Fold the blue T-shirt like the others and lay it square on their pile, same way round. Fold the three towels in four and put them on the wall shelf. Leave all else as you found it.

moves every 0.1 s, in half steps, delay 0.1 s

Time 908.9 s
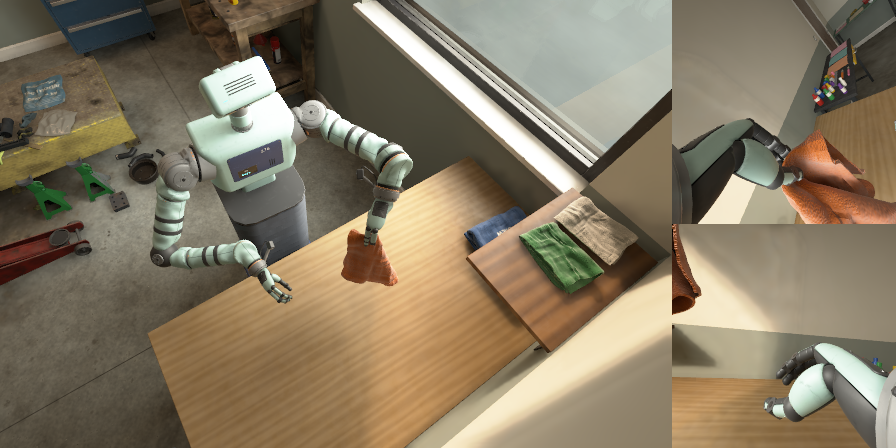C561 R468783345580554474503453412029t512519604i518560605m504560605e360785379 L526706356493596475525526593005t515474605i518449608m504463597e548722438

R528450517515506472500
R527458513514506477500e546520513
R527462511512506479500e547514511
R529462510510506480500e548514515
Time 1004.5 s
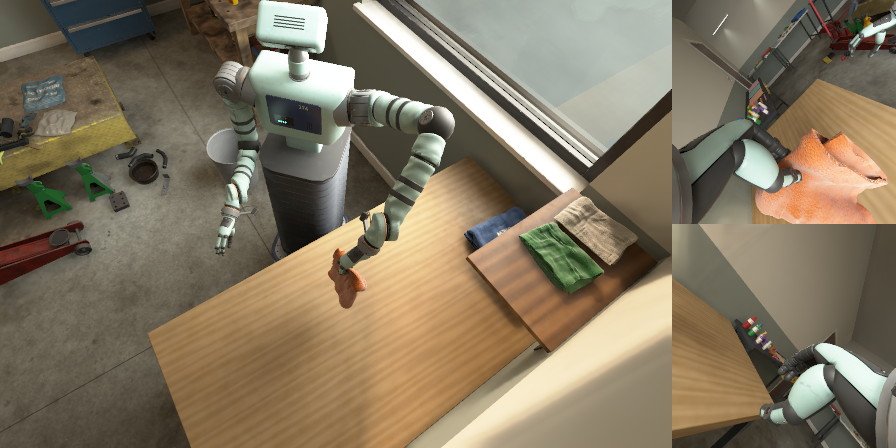C561 R408791386485581444480442421042t513512604i518566605m504567605e416785502 L513747351497600498581504559004t512475605i518459605m506458606e566664417

hold
B498503493
B493508480
B488514464
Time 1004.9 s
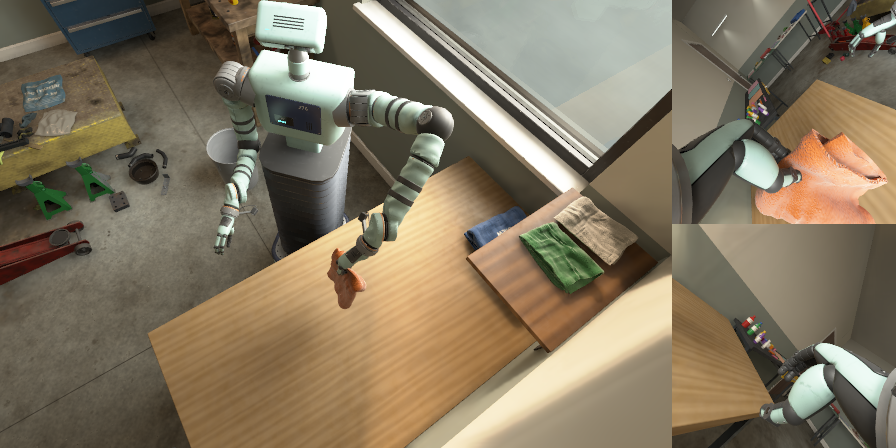C561 R406791388485581444478442422042t513512604i518566605m504567605e417785502 L511746351497600498582504557004t512475605i518459605m506458606e566664416

B485519450
B482524440
B480526434
B480526433
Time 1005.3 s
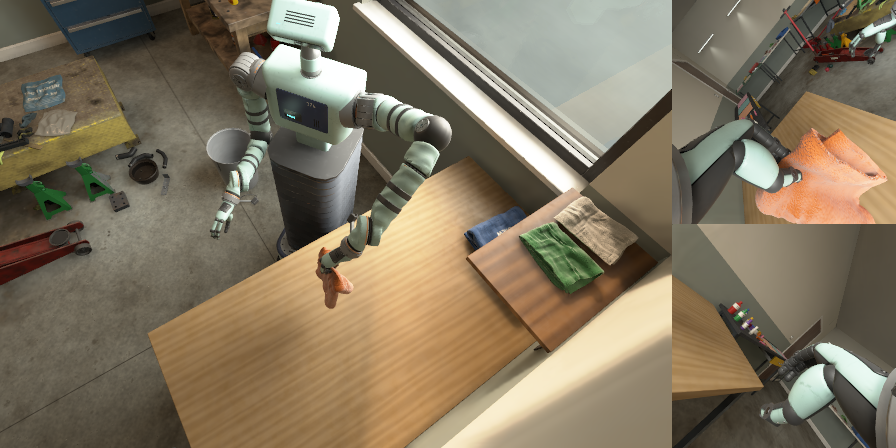C561 R401791405476581447466442426042t513512604i518566605m504567605e428785515 L499746351497600498590504543004t513475605i518459605m506458606e563664408

B481525437
B483522445
B487517457
B491510473
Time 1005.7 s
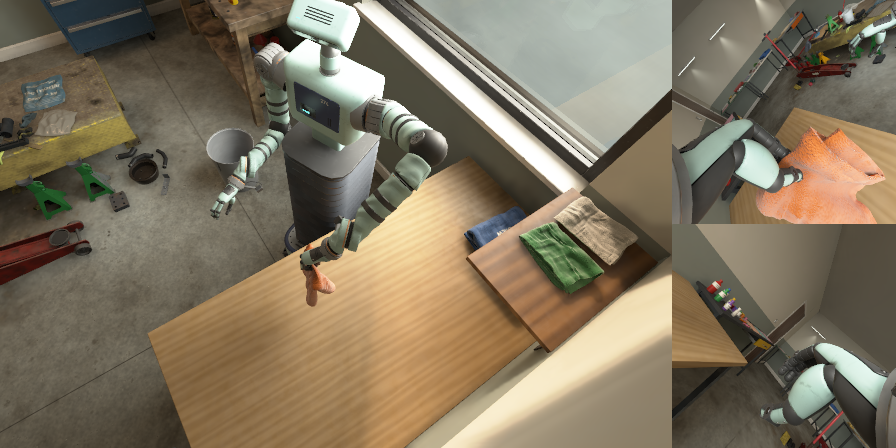C561 R399791423466581452454442433042t513512604i518566605m504567605e446785527 L486746353496600499596504526004t514475605i518459605m505459605e558664397

L495496503 B496504489
hold
hold
hold
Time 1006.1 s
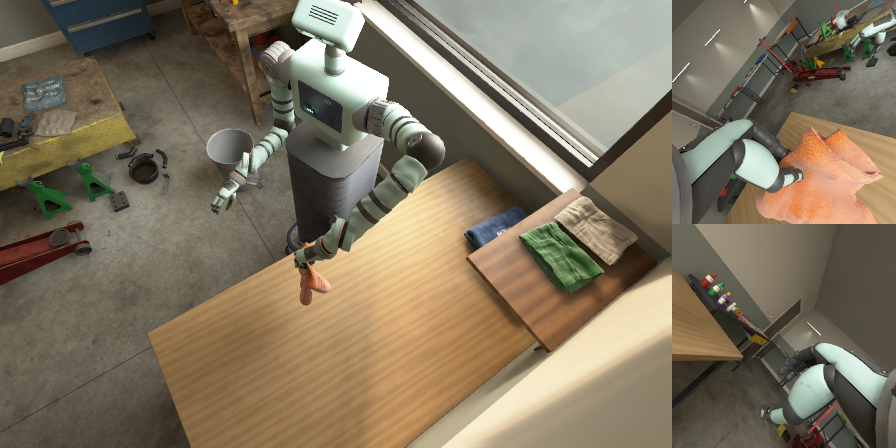C561 R399791427465581453451442435042t513512604i518566605m504567605e450785530 L482746354496600499597504523004t514475605i518459605m505459605e556664395

hold
hold
hold
hold
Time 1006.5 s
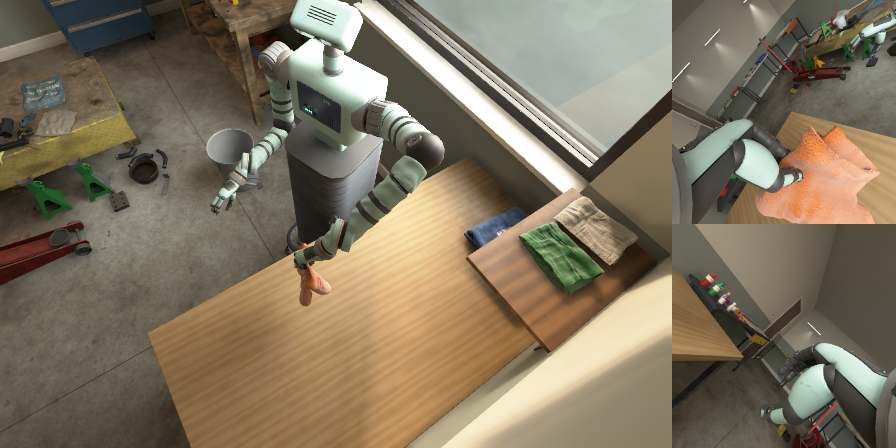C561 R399791427465581453451442435042t513512604i518566605m504567605e451785530 L483746354496600499597504523004t514475605i518459605m505459605e557664395

hold
hold
hold
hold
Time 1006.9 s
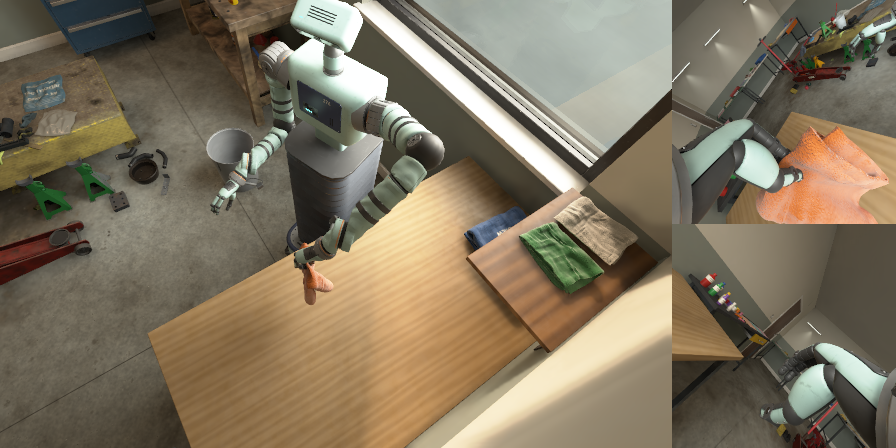C561 R399791427465581453451442435042t513512604i518566605m504567605e451785530 L482746354496600499597504523004t514475605i518459605m505459605e556664395

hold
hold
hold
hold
